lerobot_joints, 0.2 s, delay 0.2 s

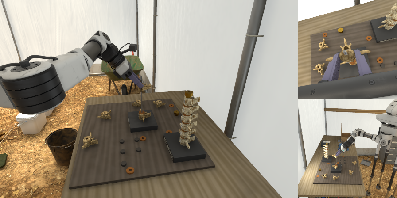R joints 72 95 -84 114 -122 84 79, 790 -197 211, 53 -37 -76, -58 -82 -1, 34. Torso joints 678. Base. Camera 293 -732 502, 64 62 -45, 70 -72 0
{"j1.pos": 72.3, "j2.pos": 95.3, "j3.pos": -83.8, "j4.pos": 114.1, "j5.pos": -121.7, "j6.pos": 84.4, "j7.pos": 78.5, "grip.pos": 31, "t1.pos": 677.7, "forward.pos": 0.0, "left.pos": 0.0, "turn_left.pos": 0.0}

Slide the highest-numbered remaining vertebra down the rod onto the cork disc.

{"j1.pos": 72.2, "j2.pos": 90.4, "j3.pos": -90.8, "j4.pos": 114.9, "j5.pos": -129.5, "j6.pos": 81.2, "j7.pos": 81.6, "grip.pos": 21, "t1.pos": 677.7, "forward.pos": 0.1, "left.pos": 0.0, "turn_left.pos": 0.0}
